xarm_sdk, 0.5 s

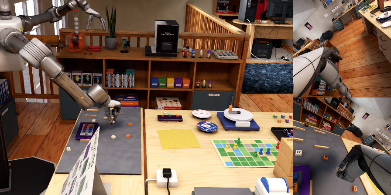R 539 -512 73, 7 3 -100, 87 49 8, 3, tips 16 36 134, 17 62 135, 7 48 69, -11 46 61. L 619 213 439, 0 0 -100, -100 0 0, 104, tips 9 10 133, 25 -112 135, 6 -113 135, -11 -113 131. Base. Camera 142 -1939 804, 35 86 -37, 93 -37 4
right.set_servo_cartesian([539.3, -511.9, 73.1, 175.7, 0.5, 119.6])
right.set_gripper_position(21)
right.move_thumb(16.1, 36.0, 134.3)
right.move_index(17.4, 61.8, 135.1)
right.move_middle(7.1, 47.8, 69.2)
right.move_ring(-10.9, 45.5, 60.7)
left.set_servo_cartesian([618.6, 213.1, 438.8, 179.9, 0.1, -90.0])
left.set_gripper_position(850)
left.move_thumb(8.8, 10.0, 133.1)
left.move_index(24.9, -112.4, 134.9)
left.move_middle(6.5, -112.6, 135.3)
left.move_ring(-11.3, -113.2, 131.3)
base.move(0.0, 0.0, 0.0)

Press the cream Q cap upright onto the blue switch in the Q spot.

right.set_servo_cartesian([501.2, -492.5, 77.9, 175.9, 0.0, 164.7])
right.set_gripper_position(0)
right.move_thumb(17.1, 47.4, 131.0)
right.move_index(19.0, 51.6, 131.5)
right.move_middle(7.1, 48.8, 67.2)
right.move_ring(-10.9, 45.6, 60.4)
left.set_servo_cartesian([618.1, 212.8, 439.3, 179.9, 0.0, -90.0])
base.move(0.0, 0.1, 0.0)
